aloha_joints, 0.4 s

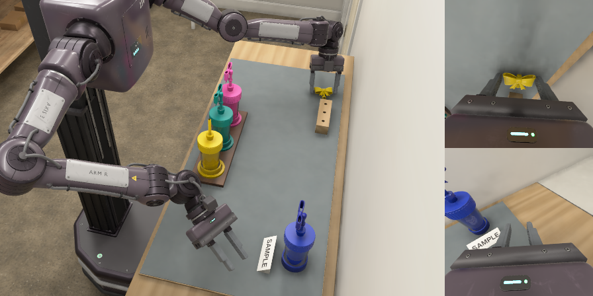R joints 3 83 -38 116 2 -57 101, 516 -450 901, 72 -44 -53, -52 -85 0, 33. L joints 57 6 28 31 35 -89 46, 659 347 828, 7 -33 -94, 98 20 0, 74. Torso joints 729. Base. Camera 614 -995 1823, -17 69 -71, 97 24 1
[0.995, 0.112, 0.497, 0.545, 0.604, -1.553, 0.807, 0.67, 0.056, 1.453, -0.663, 2.029, 0.042, -0.989, 1.761, 0.30, 0.729, 0.000, 0.000, 0.000]

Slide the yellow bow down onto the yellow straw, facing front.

[0.994, 0.112, 0.506, 0.537, 0.597, -1.540, 0.810, 0.52, 0.056, 1.452, -0.663, 2.028, 0.043, -0.989, 1.760, 0.30, 0.729, 0.000, 0.000, 0.000]
